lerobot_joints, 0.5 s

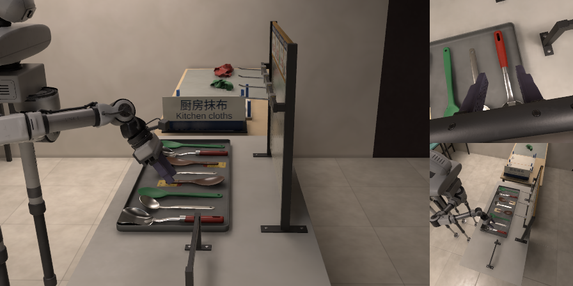R joints 98 103 -80 133 83 -62 -138, 663 -168 153, 57 -1 -82, 0 -100 1, 44. Torso joints 619. Base. Camera 841 -1394 686, -4 94 -34, 100 4 -1
{"j1.pos": 98.0, "j2.pos": 102.6, "j3.pos": -79.7, "j4.pos": 133.2, "j5.pos": 83.4, "j6.pos": -61.9, "j7.pos": -138.1, "grip.pos": 40, "t1.pos": 619.5, "forward.pos": 0.0, "left.pos": 0.0, "turn_left.pos": 0.0}

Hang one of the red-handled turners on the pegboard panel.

{"j1.pos": 81.6, "j2.pos": 103.2, "j3.pos": -89.2, "j4.pos": 116.5, "j5.pos": 90.8, "j6.pos": -70.2, "j7.pos": -143.1, "grip.pos": 40, "t1.pos": 619.5, "forward.pos": 0.0, "left.pos": 0.1, "turn_left.pos": 0.0}
